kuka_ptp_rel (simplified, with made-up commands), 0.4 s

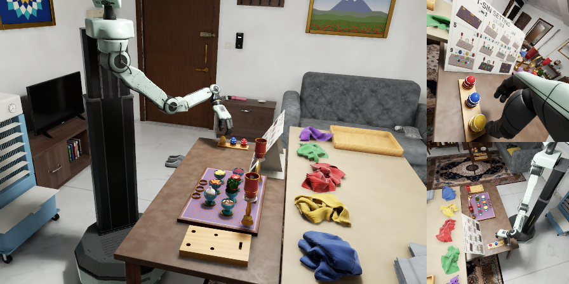R joints -101 42 60 -39 -106 90, 83 653 894, 1 0 -100, 100 2 1, 59, tips 19 17 149, 31 95 150, 8 95 150, -13 48 80. Torso joints 645. Base. Camera 1737 -414 1642, -79 47 -39, 50 87 5

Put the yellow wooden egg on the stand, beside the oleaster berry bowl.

PTP_REL {A1 -1.39, A2 3.00, A3 -8.02, A4 0.97, A5 2.19, A6 5.49}
GRIP(59.2)
